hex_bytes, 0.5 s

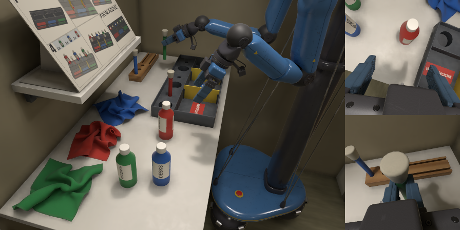R -24 527 1305, -82 54 21, 25 0 97, 17. L 103 470 742, -47 88 4, 8 0 100, 94. Base. Camera 704, 2 62 79, 100 -3 0

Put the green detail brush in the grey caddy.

61FA7A526800800800FEE800800800800800800000800800800
